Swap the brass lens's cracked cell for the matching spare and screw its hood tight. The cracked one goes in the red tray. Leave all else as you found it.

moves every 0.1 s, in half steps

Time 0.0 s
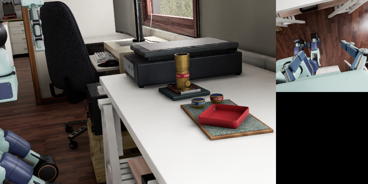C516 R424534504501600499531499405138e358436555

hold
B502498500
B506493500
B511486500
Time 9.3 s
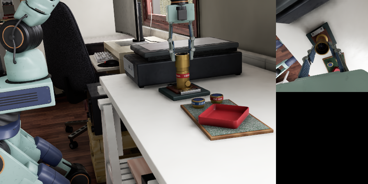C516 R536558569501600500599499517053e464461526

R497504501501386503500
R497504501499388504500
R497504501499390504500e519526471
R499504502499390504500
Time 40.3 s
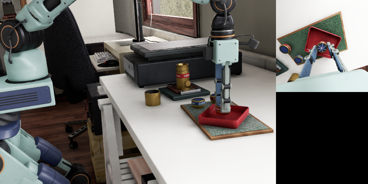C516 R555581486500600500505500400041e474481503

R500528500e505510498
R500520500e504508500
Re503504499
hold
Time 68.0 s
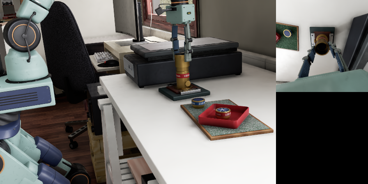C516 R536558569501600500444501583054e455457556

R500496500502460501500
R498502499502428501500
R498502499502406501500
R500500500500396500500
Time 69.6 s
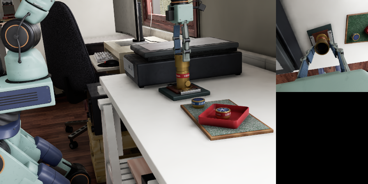C516 R536558569500600500540500408063e460457537

R500502500502392501500
R498502499500390500500
R500500500500392500500
R500500500500392500500
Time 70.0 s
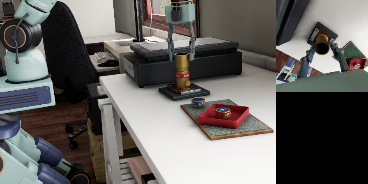C516 R536558569500600500591500458063e462459532

R500500500500392500500
R500500500500390500500
R500500500502390501500e514514469
R500500500501390503500
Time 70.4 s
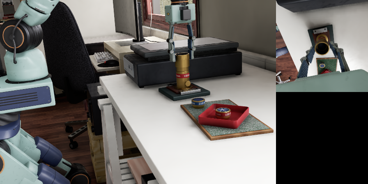C516 R536558569500600500589500546063e464461526

R500502500500388500500
R499502502500390500500
R500500500500398500500
R503500499502414501482
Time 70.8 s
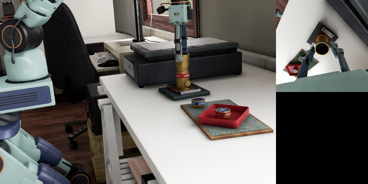C516 R536558569500600500528500596063e467464521

R500500500502446501500
R500500500500478500500
hold
R498502499500508500500
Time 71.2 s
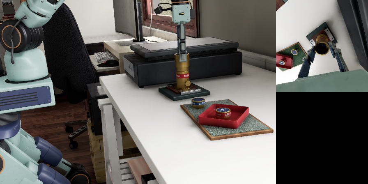C516 R536558569500600500503500600053e467465519

R498502499500540500500e498496506
R498502499498574499500
R498502499498596499500
R498502499498606499500
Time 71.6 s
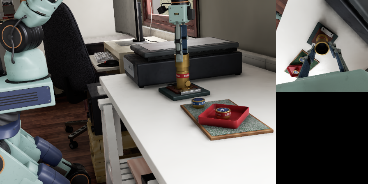C516 R536558569500600501549499587053e466463522

R498502499497610501500
R498502499497612501500
R498500499497614501500
R498500499497610501500e494492523
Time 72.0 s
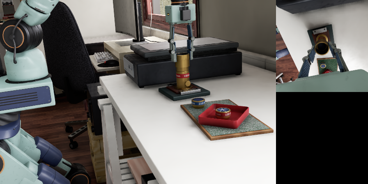C516 R536558569501600501597499523053e463460528

R498500499497610501500
R498500499497612501500
R500500500499610502500
R500500500499612502500
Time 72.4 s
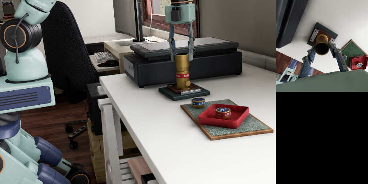C516 R536558569501600501583500444053e461458533

R500500500499612502500
R498500499499612502500
R498500499499610502500
R500500500499608502500
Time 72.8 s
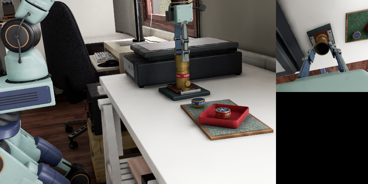C516 R536558569501600501514500401053e459457539

R500500500499610502500
R500500500499612502500
R498500499498610499500e496498518
R498500499498610499500
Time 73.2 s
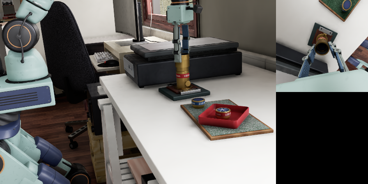C516 R536558569500600501437501423053e458456544

R498500499497612501500
R500500500497610501500
R500500500497610501500
R498500499497610501500
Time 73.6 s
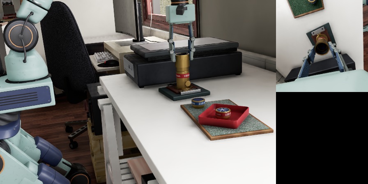C516 R536558569501600501400501495053e457456549

R498500499497612501500
R498498499499608502500
R500498500499602502500
R500498500499586502500
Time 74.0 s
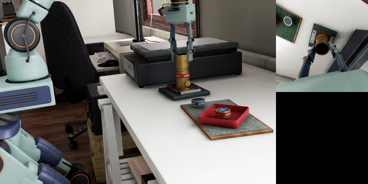C516 R536558569501600500427500568053e455456555

R500498500499552502500
R498498499499518502500
hold
hold
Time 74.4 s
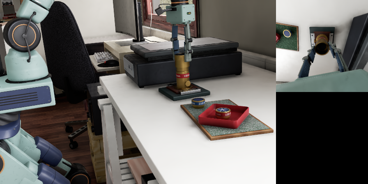C516 R536558569501600500445500584053e455457557

R498498499499498502510
R498498499499490502500
R498498499500460500500
R503500499502430501500
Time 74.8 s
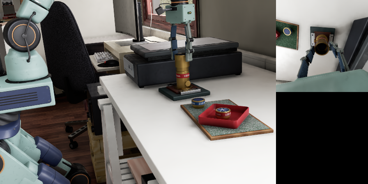C516 R536558569501600500435500576063e455456556

R502502501502410501500
R500502500500400500500
R498500499500396500500e507498470
R500500500500396500500
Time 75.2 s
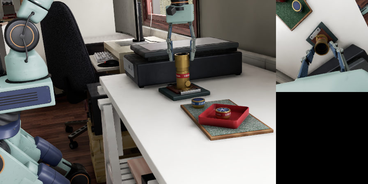C516 R536558569500600500403500523063e456456551

R500500500502398501500
R499500502502396501500
R500500500500394500500
R500500500500396500500
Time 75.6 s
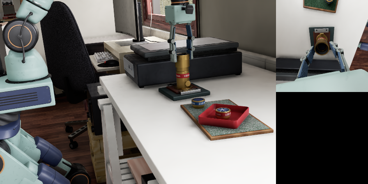C516 R536558569500600500420500439063e458456546

R500502500500396500500
R501502498502394501500
R500500500501396503500
R500500500500396500500
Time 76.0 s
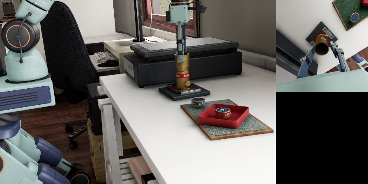C516 R536558569500600500487500401063e459457541

R500500500500394500500
R500500500500398500500e510506472
R502500501502406501500
R500500500502418501500
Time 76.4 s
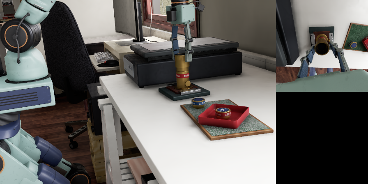C516 R536558569500600500559500419063e461458535

R500500500500450500500
R497500501500482500500
hold
R501500498500502500482
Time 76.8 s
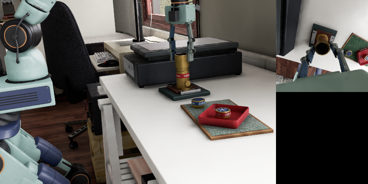C516 R536558569500600500576500435063e461458534

hold
hold
hold
hold
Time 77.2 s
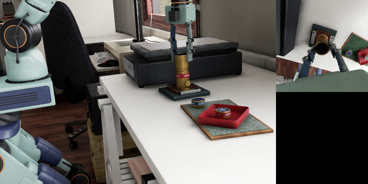C516 R536558569500600500575500434053e461458534

hold
R500500500500506500500
R500500500500534500500
R500500500500564500500
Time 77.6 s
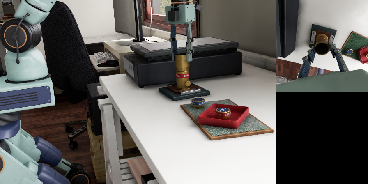C516 R536559569500600500567500426053e461458535

R500500500500578500500
R500500500498584499500
R500500500498584499500
R500500500498582499500
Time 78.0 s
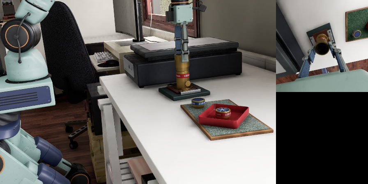C516 R536559569500600501513501401053e460457539

R500500500498582499500
R500500500497580501500
R500500500497582501500
R501500498497582501500
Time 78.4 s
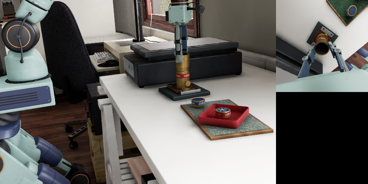C516 R536559570500600501454501411053e458456543

R501500498497584501500
R501500498497582501500
R501500498497584501500e499502515
R501500498497580501500
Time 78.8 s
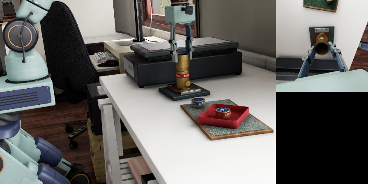C516 R536559570501600501411501455053e457456547

R500500500500466500500
hold
hold
hold
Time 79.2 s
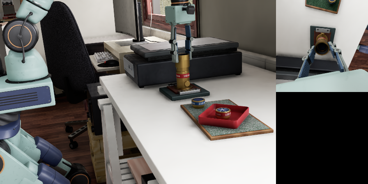C516 R536559569501600500418501443053e458456546

hold
R499500502502534501500
R499500502502564501500
R499500502502548501500
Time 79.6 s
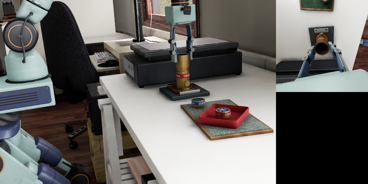C516 R536559569501600501408501462053e457456547

R499500502500520500500
hold
hold
R499500502502508501515
